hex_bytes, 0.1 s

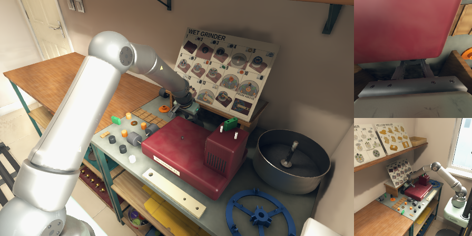R 67 591 781, 26 91 32, -78 0 63, 41. Base. Camera 1494, 0 60 80, 100 0 0

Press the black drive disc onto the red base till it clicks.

80F80286B8017C67FF9FC800800800
